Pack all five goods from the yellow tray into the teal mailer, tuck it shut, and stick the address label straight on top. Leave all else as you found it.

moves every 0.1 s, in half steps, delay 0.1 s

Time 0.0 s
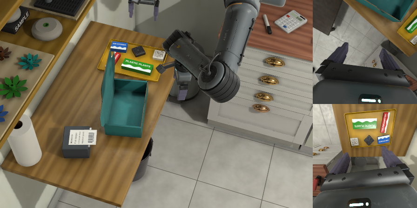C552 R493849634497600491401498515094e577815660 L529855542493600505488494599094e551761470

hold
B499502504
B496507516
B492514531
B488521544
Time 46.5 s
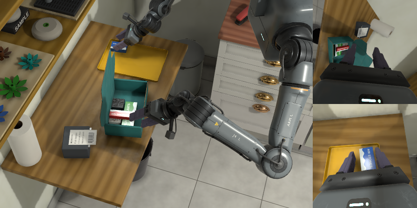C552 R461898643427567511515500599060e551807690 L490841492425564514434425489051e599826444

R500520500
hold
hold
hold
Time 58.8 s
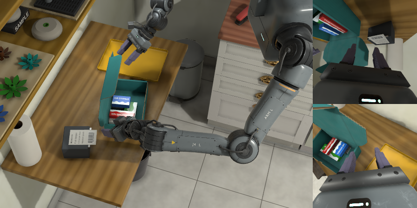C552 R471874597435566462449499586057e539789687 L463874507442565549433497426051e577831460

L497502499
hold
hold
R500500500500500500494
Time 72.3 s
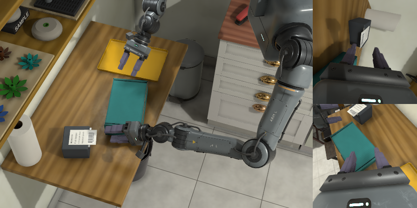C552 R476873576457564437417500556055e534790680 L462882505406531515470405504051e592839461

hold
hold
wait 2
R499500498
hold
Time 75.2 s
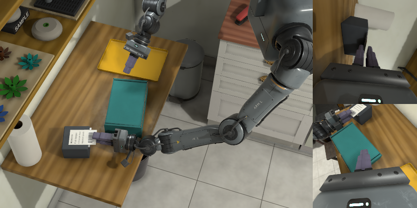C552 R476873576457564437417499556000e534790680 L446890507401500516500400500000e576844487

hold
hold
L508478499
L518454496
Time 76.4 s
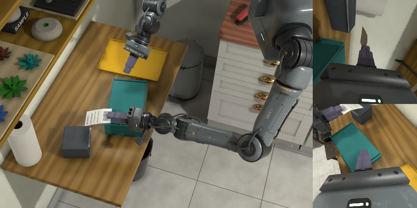C552 R476873576457564437417499556000e534790680 L464872525403507521493400500000e593845470

R492504479 L561500580500504494500
R483508459 L561504580501504496500
R476512441 L560510576499504496500
R472516429500498500500 L556520567499504496500
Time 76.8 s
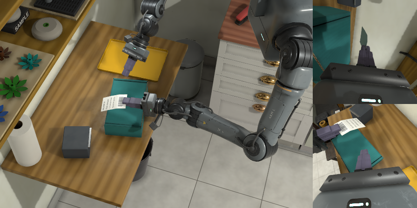C552 R473874569457564437417500556000e529793672 L478873543404512524488401501000e599849475

R474522429e468518431 L539538541
R479526435e473518433 L523552515
R486528450 L511546502
R493524469 L510536498499500498500
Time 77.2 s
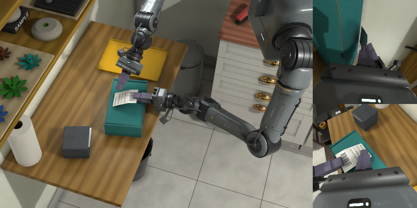C552 R468879554458564436416500555000e523797658 L486882550404513526487401501000e602852480

R499514485 L506518500
hold
L498500501
hold
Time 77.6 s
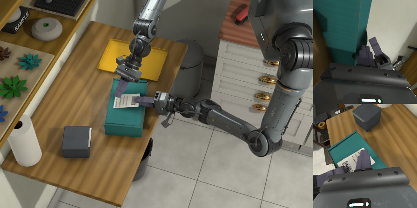C552 R467882551458564436416500555000e523799656 L487885550404514526486401502000e602852480

hold
hold
R499516496
R498534490
R501536491
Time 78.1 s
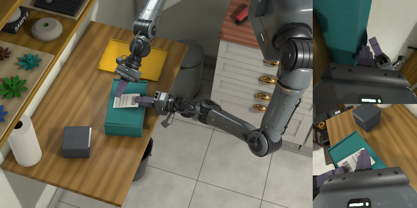C552 R467883551458564436417499555000e523799655 L487885550404514526486401502000e602852480

R501526497
R499518504
hold
R507518506
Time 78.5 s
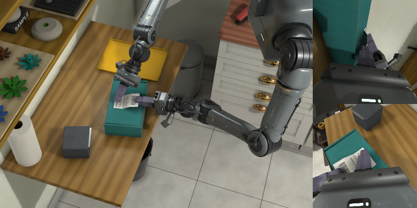C552 R466887549457563435416499555000e523802653 L487885550404514526486401501000e602852480

hold
L500500500500500500514
hold
hold
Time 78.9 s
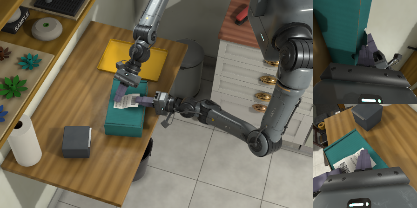C552 R466887549457563435416499555000e524803653 L487885550404513526486401501000e602852480

hold
hold
hold
hold
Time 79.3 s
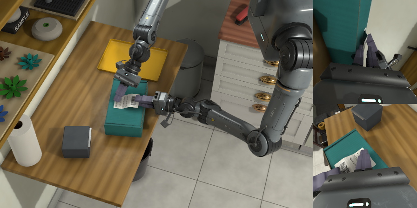C552 R466887549457563435416499555000e524803653 L486885550404514526486401501014e602852480

hold
hold
L504502501
hold
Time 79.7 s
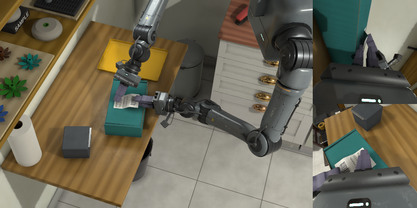C552 R466887549457563435416499555000e524803653 L486885550404514526486401501014e602852480

hold
hold
L530496500
L557492492
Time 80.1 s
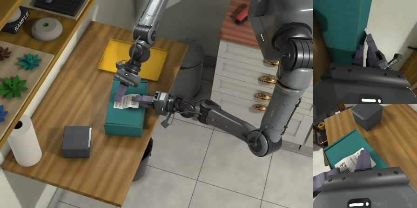C552 R466887549457563435416499555000e524803653 L487885550404513526486401501014e604852479

L570490475499502496500
R510516503 L563484451498500494500e540474434
R508504504 L534476430498500494500
R512492504 L510476417497500492500
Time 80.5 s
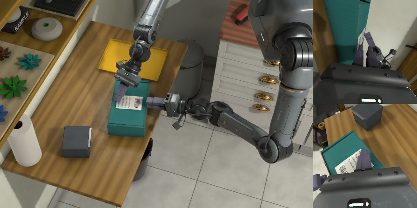C552 R467887549457563435416500555000e524802653 L500882542405517526483401502014e612847466

R532488499 L502476412495500491500
R551494494 L499476415495500491500
R542514498 L498480430497500492500
R517524500 L499488451498500494500
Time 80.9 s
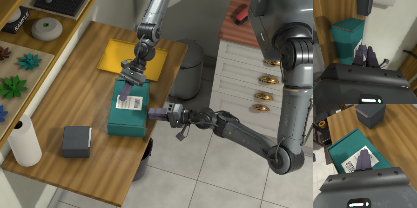C552 R474885549458564436416499555000e524801656 L501877525406523525478403505014e614839454

R503518501 L500494477
L500498494
R504516505
R504514505
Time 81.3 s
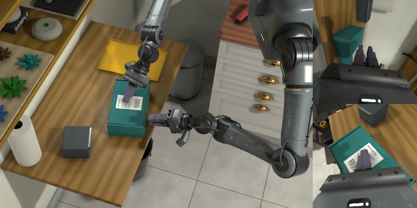C552 R475887549457563436417499555000e525803656 L501875519407526525475403506014e615834449

R506502504
R512488504
R533486498
R551494494
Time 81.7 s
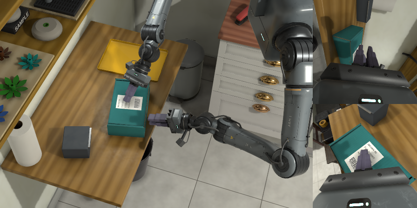C552 R477886549458564436417500555000e525802657 L501875519407526525475403506014e615835449

R541514496
R516524498
R502518499
R501514502
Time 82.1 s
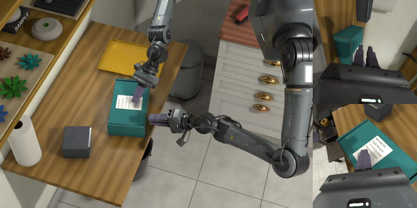C552 R484887548457564436417499555000e526804658 L501875519407526525475403506014e615835449

hold
hold
hold
R504486505503500497540e493480505 L502502499500500500536
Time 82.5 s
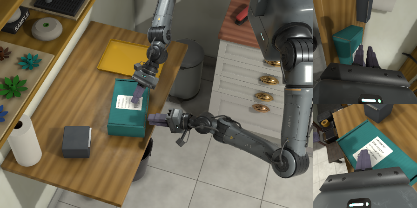C552 R484887548457563435417500555000e526804658 L500875519407525525475403506014e615835449

R507458512503500497540
R509440531500500500540
R519444559500498500540 L498498501
R527454575500498500540
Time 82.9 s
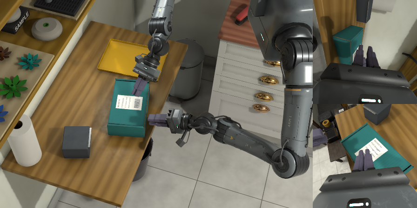C552 R487877556458564436416500555020e528796668 L501875519407526525475403506014e615835449

R531462580500500500530
R531466580
R529470579
R523476564
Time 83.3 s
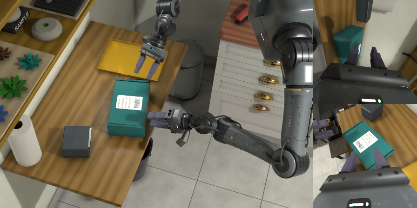C552 R493869572458564436416500555050e535791681 L501875519407526525475403506044e615835449

R516484545
R508492521
R502498506
Re497496497
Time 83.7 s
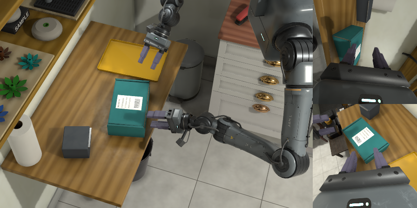C552 R496866580458564436416500555050e543788691 L501875519407525525475403506050e615835449

hold
hold
R500500500
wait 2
L498500501
hold
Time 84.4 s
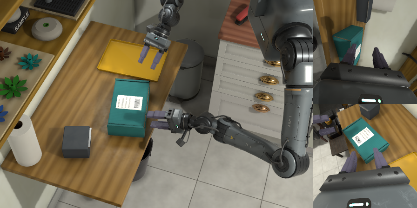C552 R496866580458564436416500555050e543787691 L501875519407526525475403506050e615835449

hold
hold
hold
hold
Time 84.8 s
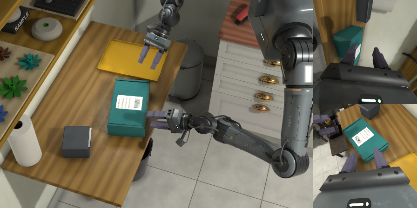C552 R496866580458564436416500555050e543787691 L500875519407526525475403506050e615835449

hold
hold
hold
hold
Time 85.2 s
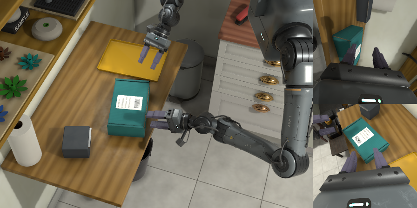C552 R496866580458564436416500555050e543787691 L500875519407525525475403506050e615835449

done
